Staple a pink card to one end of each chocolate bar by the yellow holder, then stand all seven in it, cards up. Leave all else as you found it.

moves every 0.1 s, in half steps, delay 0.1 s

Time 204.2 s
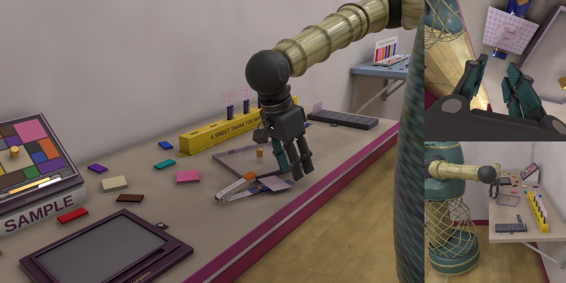C520 R543586437530594514457500590038e618505503

R494512496e493514498
R487522492e484520497
R474516486e471516495
R462502481e456504490
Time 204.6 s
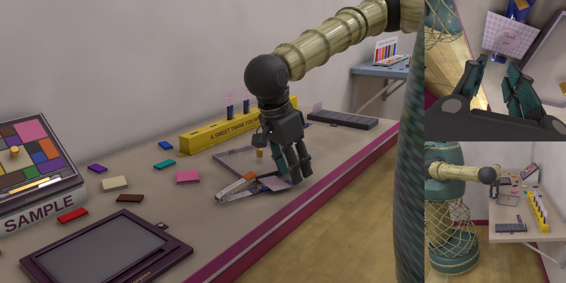C520 R541589436530594514457500590038e617508502

R456498477e451502487
R454498478e451504485
R455498480e450504483
R457500479e458504487
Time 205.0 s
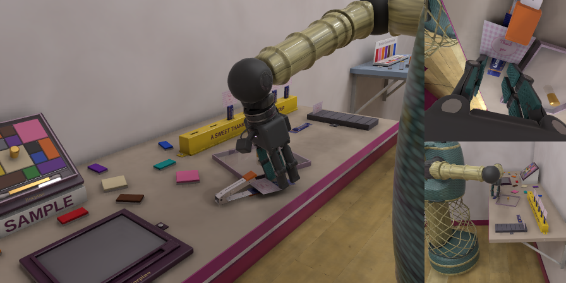C520 R532589432530594514457500590038e607509500

R467500484e466504488
R480502490
R490500495
hold
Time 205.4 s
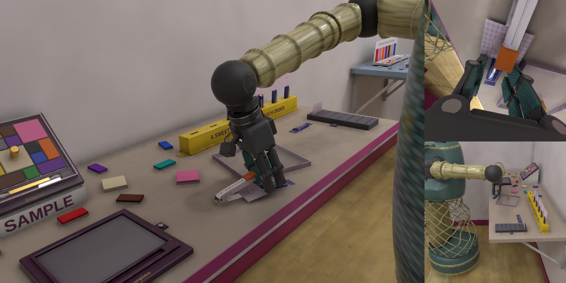C520 R525589429530594514457500590038e598509497

hold
hold
R508486504504500488500e478458486
R512470504509498478462e459414472
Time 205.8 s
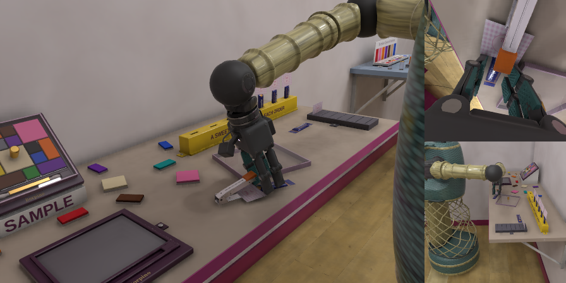C520 R525589429531594514457500590038e598509497

R504448501510498480500e458388464
R494438496506500487500e469396464
R480446492505500490500e463410460
R469464483504500492500e452430453
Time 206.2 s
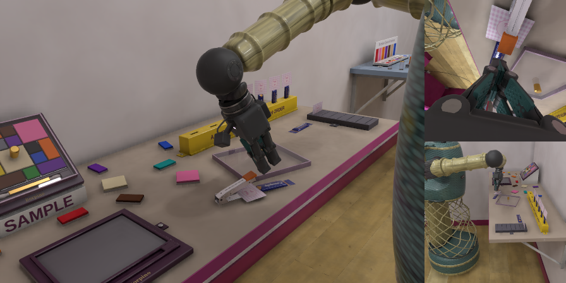C520 R525577429543588521456500590000e588485488

R459486480502500495500e450462460
R464510483e460498476
R485526494e478516493
R505534502e495520504
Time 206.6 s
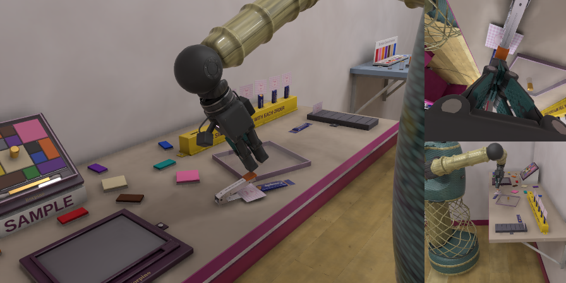C520 R518577425545586522456500590000e581480482

R511534502e501520508
R508532504e500518506
R503532501e497516503
R500532500e494518502
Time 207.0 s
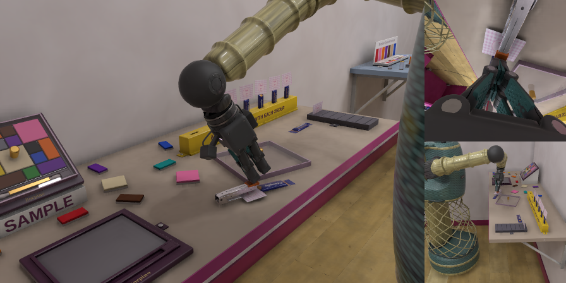C520 R520584426545587522456500590000e580484483

R497526499
R497520499
R498508501
R497492499
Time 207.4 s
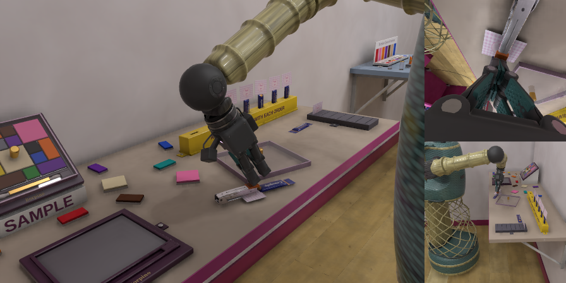C520 R520585426545587522456500590000e580485483

R492476496e501490497
R487464494e501486496
R492462496e502480495
R503462501502500499538e510476499
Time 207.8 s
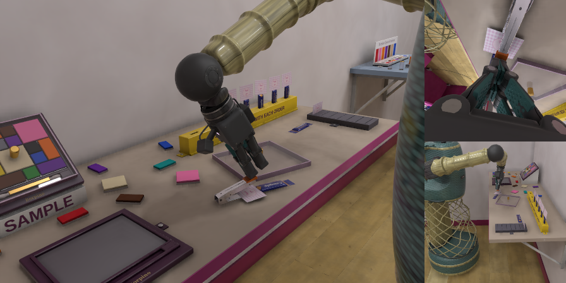C520 R518578425545587522456500590000e580481482

R525476512502500495500e516482503
R545498520503500490500e520492508
R546520522504500488500e513502508
R533534516504500492500e504514507
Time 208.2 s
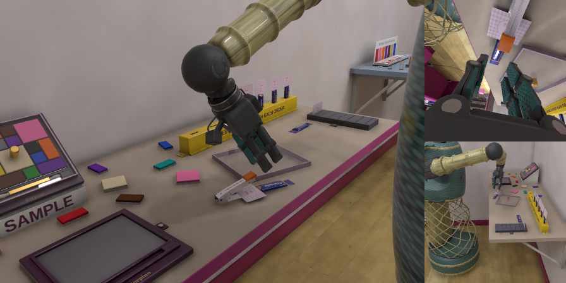C520 R525576428549584523456501590038e583479483

R518540509499500504500e514522516
R508536504493502515500
R505522502
R503508501498500505500
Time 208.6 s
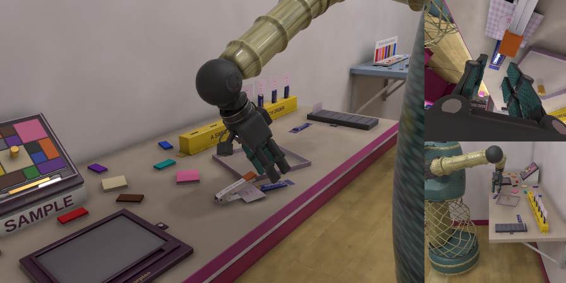C520 R528584430545587521457501590038e587483487

hold
hold
R496510499
R490520497
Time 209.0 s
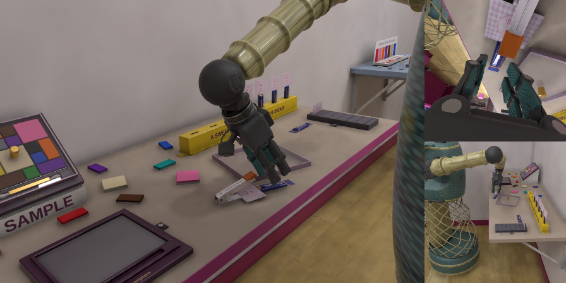C520 R528584430544587521457500590038e588483488

R490524495
R490520495e489518499
R495512498
R498504501501500502486
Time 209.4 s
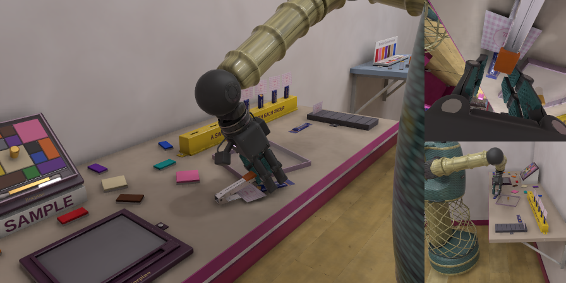C520 R526589429545587521457501590038e585486487

R500500500
hold
hold
hold
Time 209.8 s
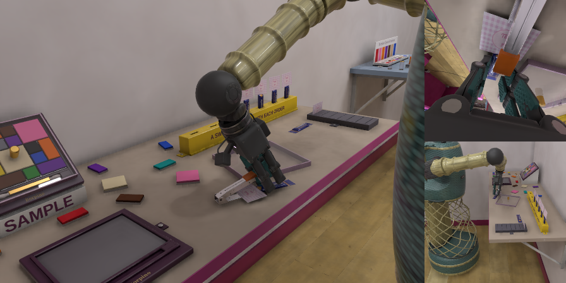C520 R526589429544587521457500590026e585487487

hold
R503498501
R515490507
R530482515
R545480520e546484518
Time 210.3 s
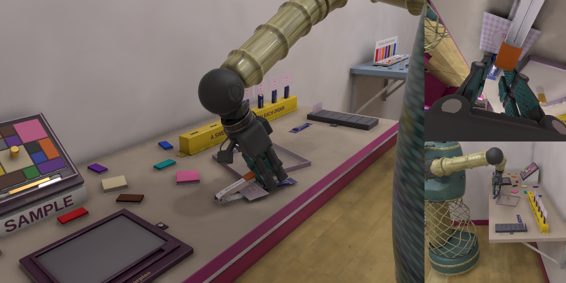C520 R528588431544587521457500590026e587486488

R551478525e556484521
R539458522e554472515
R519440519501504504500e549460507
R496444527503510516500e556462508
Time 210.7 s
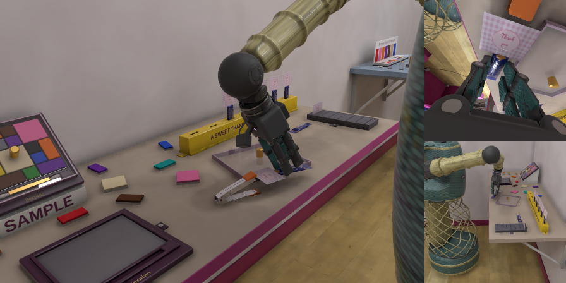C520 R537580435543588521457500590026e598481491

R479458543505518528500e569474516
R470466559505524539500e580482519
R464470567507526544500e585488519
R461474566507528546500e582496518
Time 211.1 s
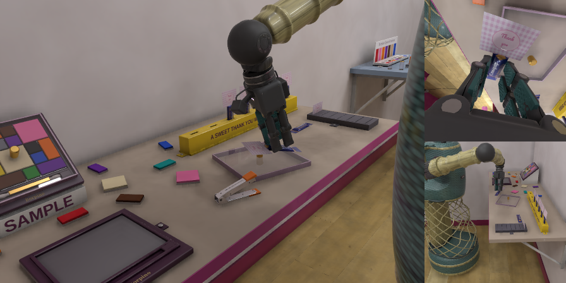C520 R533571446525595519472488595026e612475494

R459476567507528546500e580502517
R460480569508528548500e575508515
R461484566508528548500e570514514
R468488555505524540500e557516512
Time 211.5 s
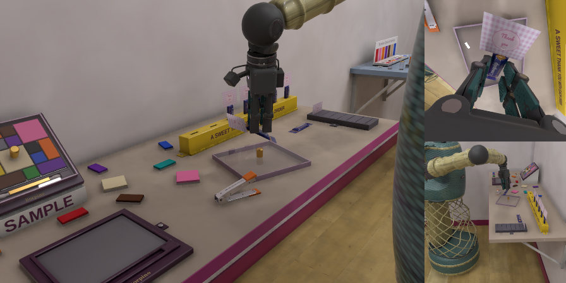C520 R524566460496597522498477597026e629475497

R472490548505518532500e541516509
R477492538505514526500e530514507
R481494532506512523500e525516506
R478494539505516528500e530522509
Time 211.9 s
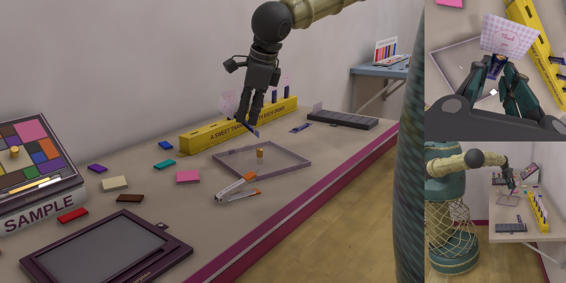C520 R518564470478594527517476596026e639478499

R469494553506522536500e531532510
R465492565507526544500e538542512
R462492568508528548500e534552514
R462494568508528548500e526562514
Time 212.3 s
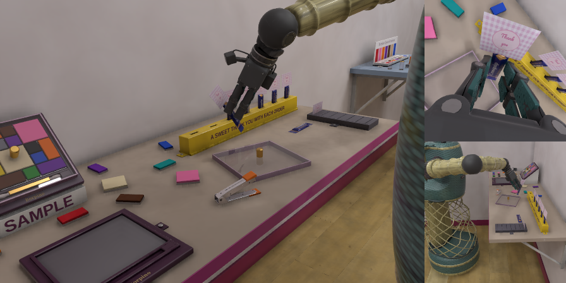C520 R512563482458583537539480590026e645484501

R462498568508528548500e520572514
R464502567508528548500e515578514
R467504564509526544500e504582511
R473502550507520533500
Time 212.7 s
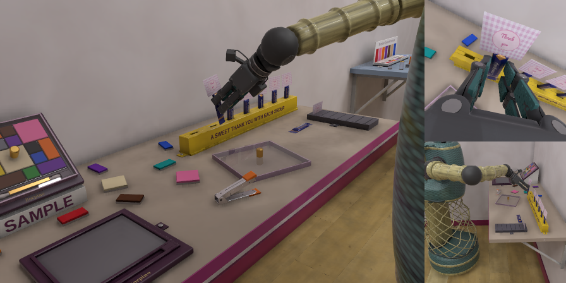C520 R504562496442564551561493579026e650498504

R481502532504514524500
R490502514503508514500
hold
R500500500
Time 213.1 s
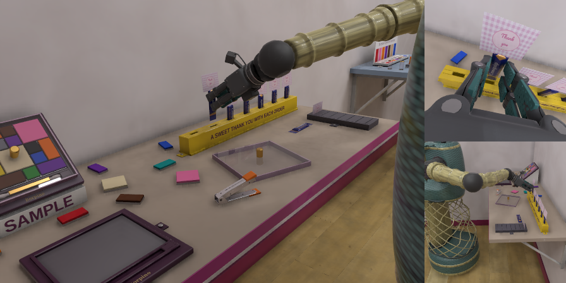C520 R500563502438554558568500573026e650509505

hold
R500502500
R498518501
R496536501501500497500
R494540502
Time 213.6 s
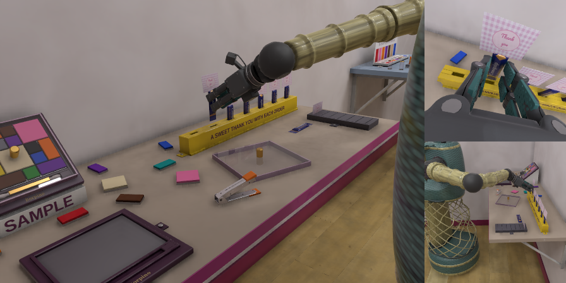C520 R500564502438554558568500573026e649510505

R496536501
R497532499
R499532498
R500534500e499528503
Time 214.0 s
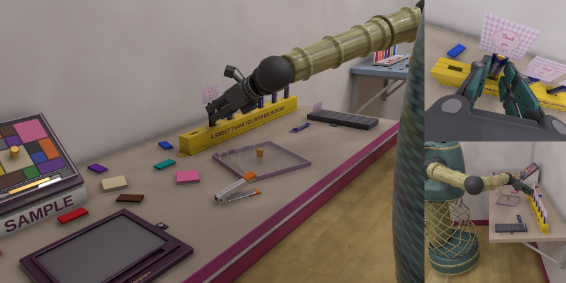C520 R500572503439554558568499573026e648514506

R500532500e498526501
R500520500e500516500
R499514503499500498512
hold
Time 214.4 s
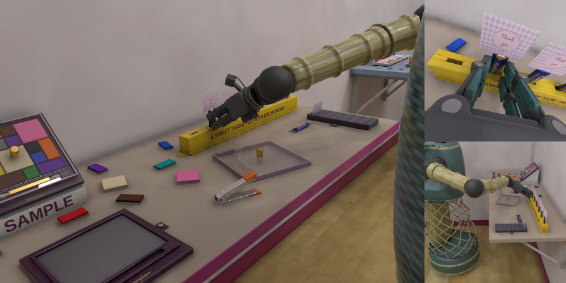C520 R500577502438554558568500573026e648519506

hold
hold
hold
hold
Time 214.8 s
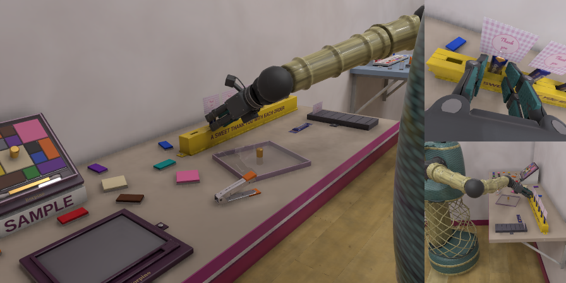C520 R500578502439554558568499573037e648519506

R499504503
R511492490
R528480478500498500500
R542468475501492496500
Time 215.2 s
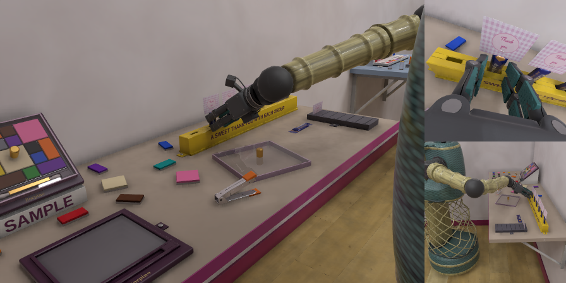C520 R501578502439554558568499573038e648518506

R550470487502484487503
R553480507500472477503
R555490525500462470500
R560494532501458466500
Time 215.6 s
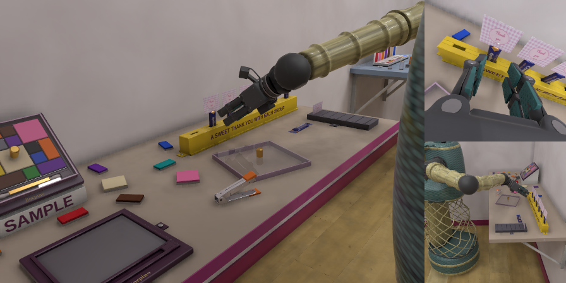C520 R511572499438559551559493581041e659508505

R560498534501456466500
R558502533499456466500e542408473
R558504533499456466500
R557506531501458466500e505406471
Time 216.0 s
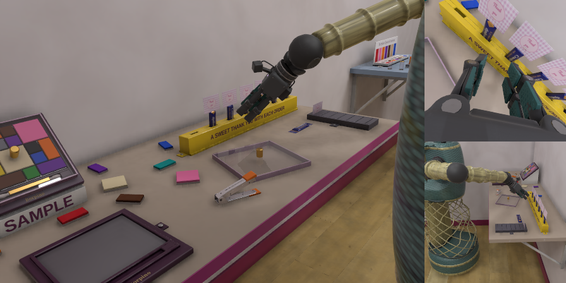C520 R524572506441574532527481594041e672489499

R555508532502462468500e500424475
R553508531500462468500e503458484
R555510532500460468500e508486493
R560514534501458466500e503492497
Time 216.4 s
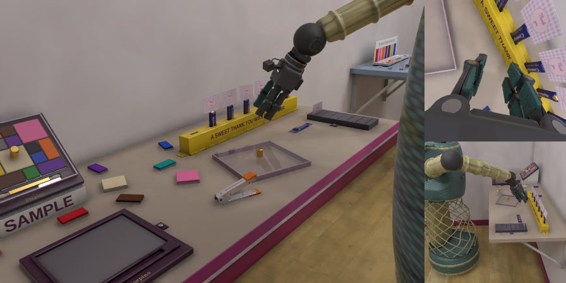C520 R536573513452586517494478597041e674474494

R560516534501458466500
R560518532500456464500
R563522535502456463500
R563524535503456465500e487510506
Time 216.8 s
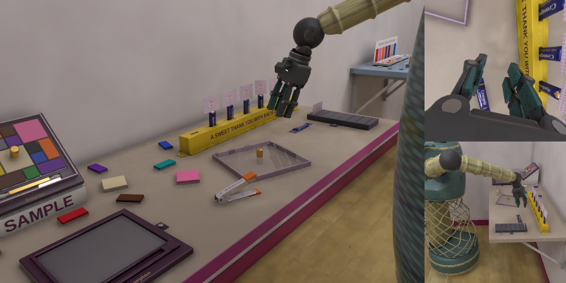C520 R549577521471595505459483590041e675474494

R562526534503458465500e484512508
R553524531502464468500e479508507
R538518525500472477500e479502505
R524512513501482485500e486500503
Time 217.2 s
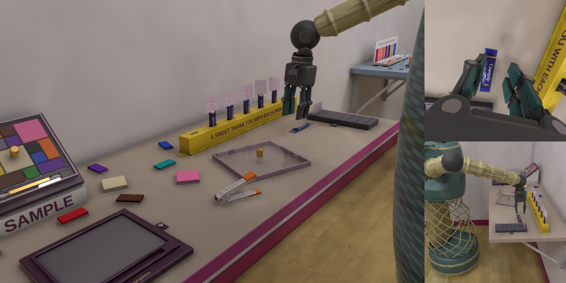C520 R562582528493600500431495572041e673476495

R512504504
R503500501
hold
hold
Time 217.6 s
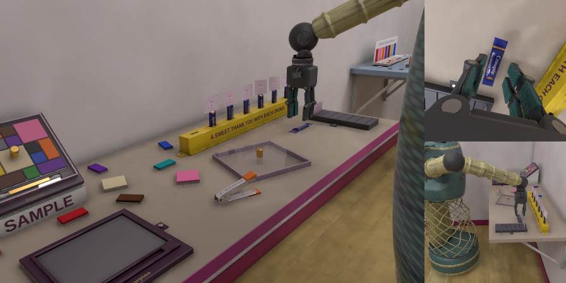C520 R566583530499600500425499567041e671476496

R504520499
R506538498499500498500
R504542499
R500534500
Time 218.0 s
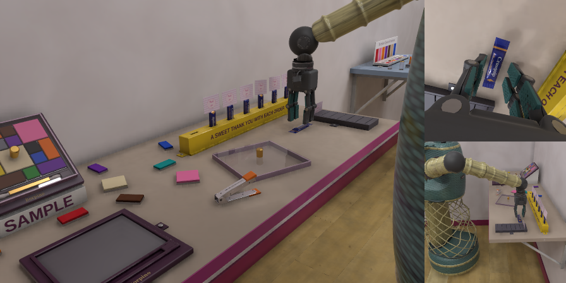C520 R566587530500600500426500567041e670478496

R500518500
R500506500500502500483
hold
hold
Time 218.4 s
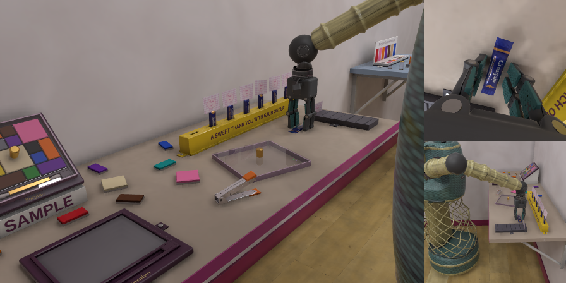C520 R566592530500600500426500567041e669479497

hold
hold
hold
R499498498
R498478494e508494497
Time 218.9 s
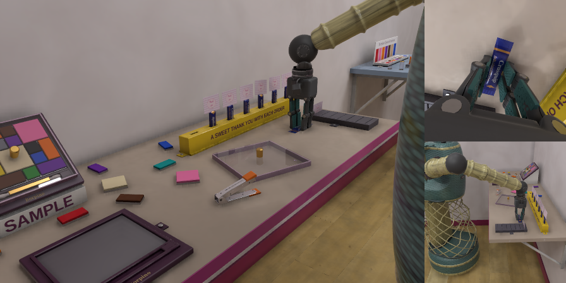C520 R566592530500600500426500567026e669479497

R495456487e510482492
R485452456500504500500e501468489
R473462421500510500500e492464488
R464470394500512500500e482462489
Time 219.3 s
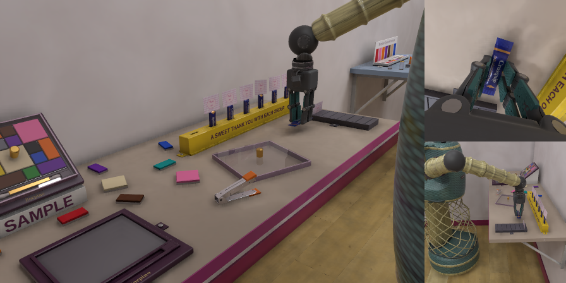C520 R564584523500600500428500569026e670476496

R460476383500514500500e471462491
R458484379500514500500e461462492
R458492379500514500500e453466493
R464496396498512501500e455472492
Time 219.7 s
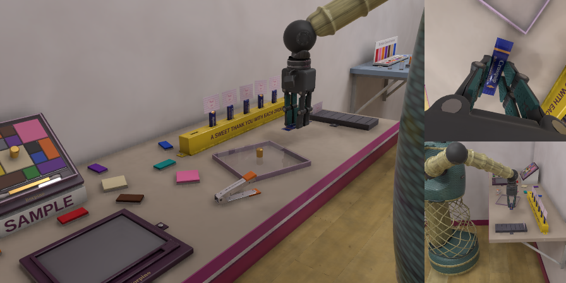C520 R556580499500600501435500576026e664467494

R470498413498510501500e458480495
R478500436498508501500e467488496
R482500447498506501500e472490497
R476504430498508501500e458486495
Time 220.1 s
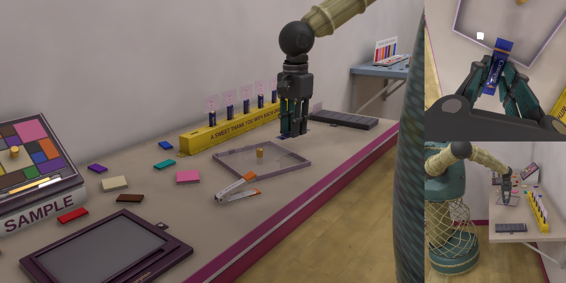C520 R550580481500600501441500581026e655462492

R468506405500512500500e436480492
R460512385500512500500e416480489
R458516379500514500500e404482486
R461522380498514501500e399486484
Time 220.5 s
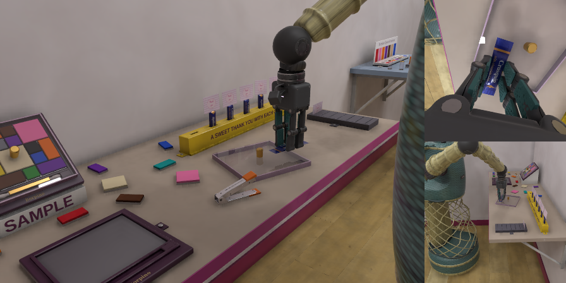C520 R543582460500600501448499585026e642458491

R464526390498512501500e399492482
R470522413498510501500e418498484
R480516441498508501500e443502488
R490508472
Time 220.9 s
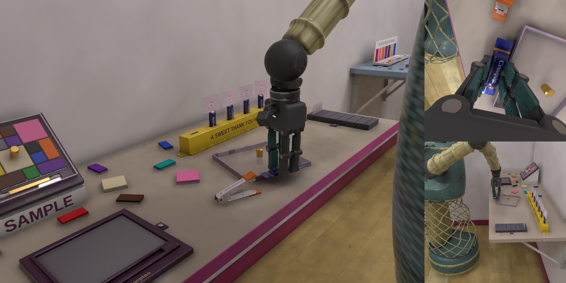C520 R536587439501600501456500590026e621455487

hold
hold
R500500500
R499502496
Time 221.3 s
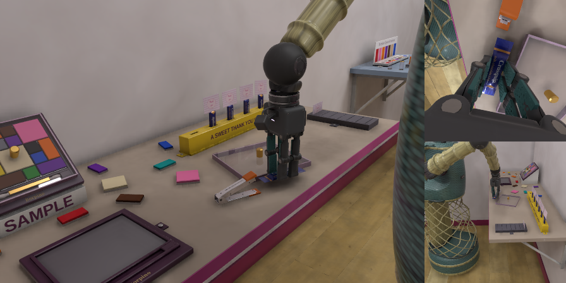C520 R536587437500600500456500590026e617455486

R488510485496500506500
R478518474493502511500
R472518474496502508500
R472512480e470514498
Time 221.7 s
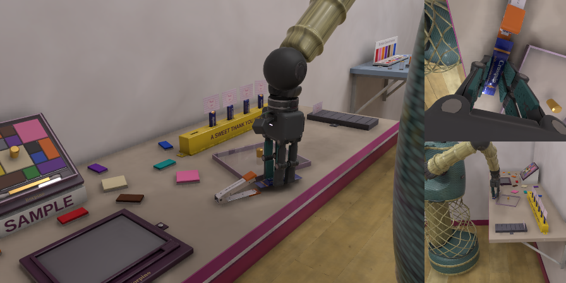C520 R533590433496600497457501590026e615457487

R481506488e484510501
R494502496501500502512e494504500
Re500498500
R500498500500500500500
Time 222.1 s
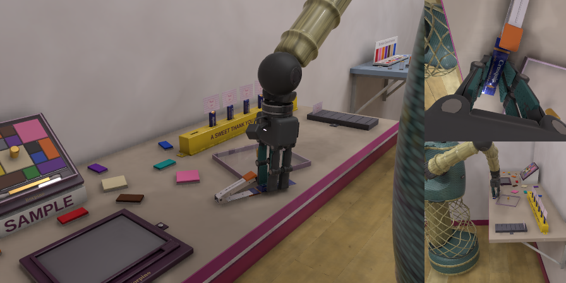C520 R529591431495600498457500590034e611459486

hold
hold
hold
R500496500
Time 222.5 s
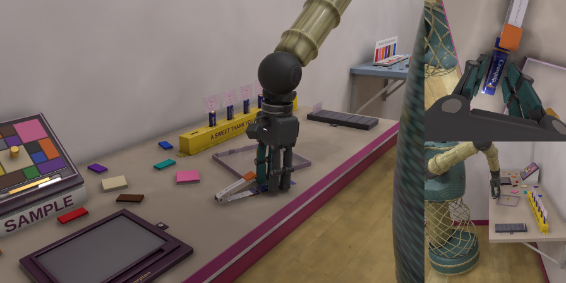C520 R529591431495600497457500590038e611459486

R501476502
R505454509
R516450535500496500500e561482506
R531460566500494500478e586496517
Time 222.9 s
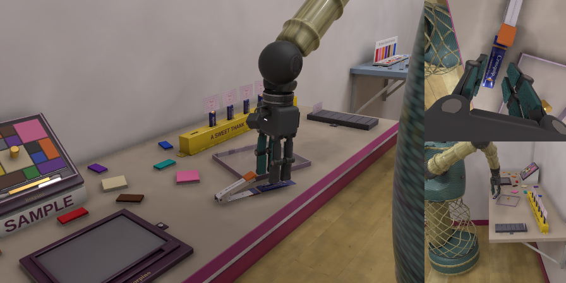C520 R530585433495600498457500590038e614456485

R541466594499492498500e605502521
R548466608501490497500e612506519
R550468614501490497500e611510515
R552474615501490497500e605514510
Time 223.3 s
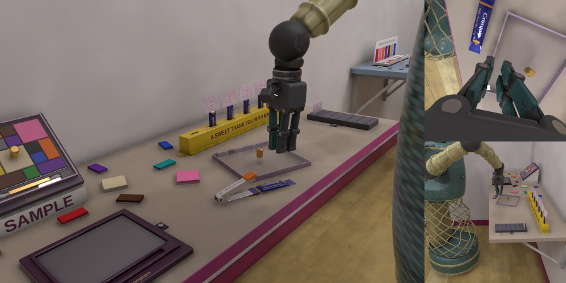C520 R539577453496600497451500587016e636456489

R551480618501490497500e596518509
R551484618504490499500e589520506
R549488612504490499500e577520503
R547490606503492497500e566522501
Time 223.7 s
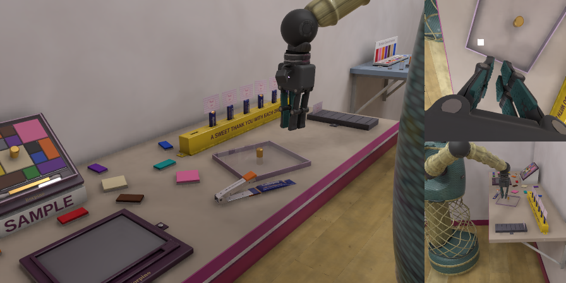C520 R552572481496600498444500583016e662461491

R536492581501494497500
R525496559501494497500
R523496554
R526496563502494499500
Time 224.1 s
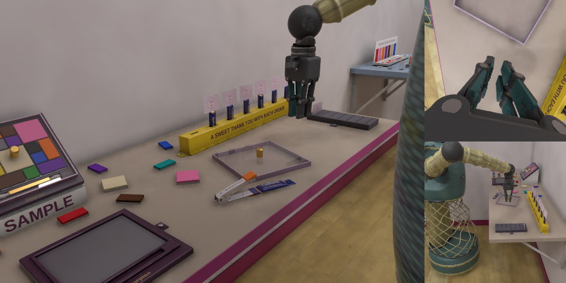C520 R558571495498600498440500580016e669464491

R536496585502492499500e537520502
R547496606502492499500e541528503
R550498616501490497500e539528502
R550502616503490497500e528528503
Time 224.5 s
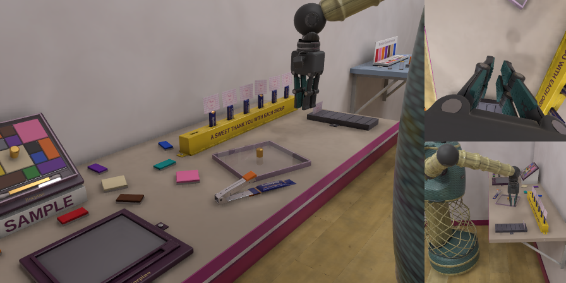C520 R566570515498600498436500577016e677468491

R551504618504490499500
R550506616502490499500
R550510616502490499500e509526508
R548514608503490497500e503528509
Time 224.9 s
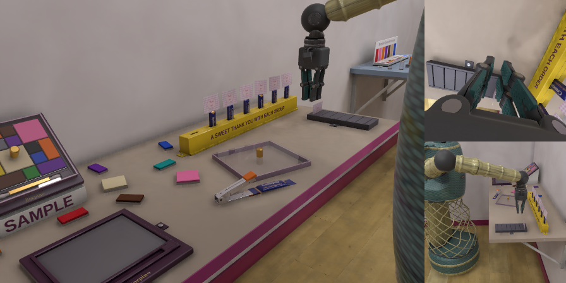C520 R577571540499600499430500572016e682474492

R537512584503492497500e499524509
R523508555e498518507
R509502526502498499500e497508503
R500500506
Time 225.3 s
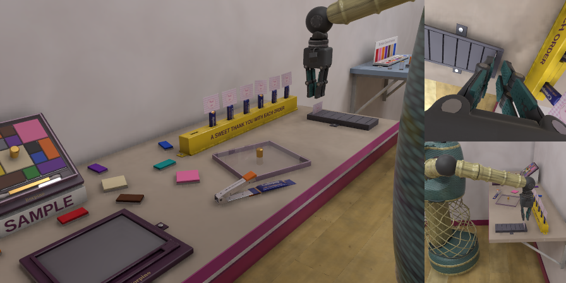C520 R585573557500600499427500568016e682479494

R497500499
hold
hold
hold
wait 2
